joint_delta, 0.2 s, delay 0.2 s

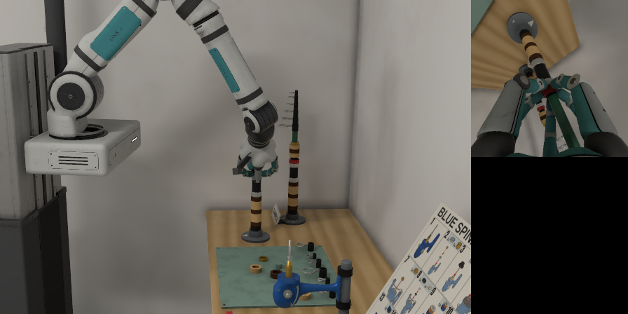R joints -7 33 117 60 49 -139, 497 218 200, -8 65 -75, -9 75 66, 25, tips 0 -19 145, 18 -7 145, 15 14 145, -10 19 146, -19 -6 146. Torso joints 744. Camera 629 -1504 681, -11 96 -25, 99 11 1

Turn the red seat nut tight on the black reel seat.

R465424651841343442485t500508496i489508494m487494494r505483492l514503493
